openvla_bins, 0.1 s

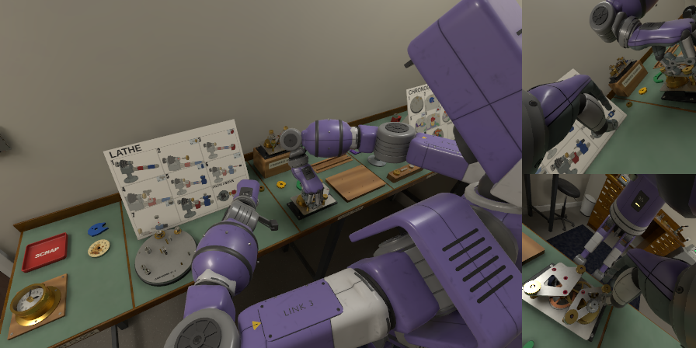R 164 90 852, 0 75 66, 55 55 -63, 21, tips 14 29 124, 24 65 126, 6 64 126, -10 40 66. L -28 82 795, -2 37 93, -9 93 -37, 11, tips 15 -28 124, 16 -66 125, 7 -44 74, -10 -40 66. Base. Camera 713, 0 -74 -67

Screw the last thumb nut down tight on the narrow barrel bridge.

128 128 128 128 128 128 51 128 128 128 128 126 128 128 126 128 128 128 128 128 128 128 128 128 128 30 128 128 128 128 128 128 128 128 128 128 128 128 128 128 128
